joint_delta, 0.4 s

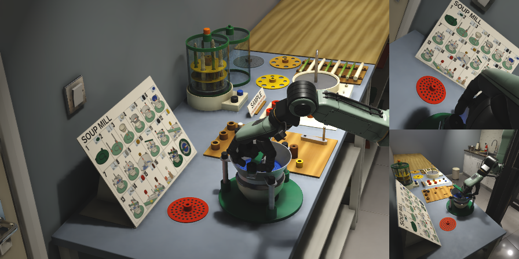R joints -34 3 113 -21 -84 32, 525 231 165, 2 0 -100, 100 -3 2, 17, tips 22 30 128, 23 82 130, 8 52 84, -14 50 73. Torso joints 826. Base. Camera -67 1457 1059, 46 -74 -49, -87 -50 -6

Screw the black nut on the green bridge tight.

R590489513714558183499t500500500i500500500m500501505r500499506 B500500500
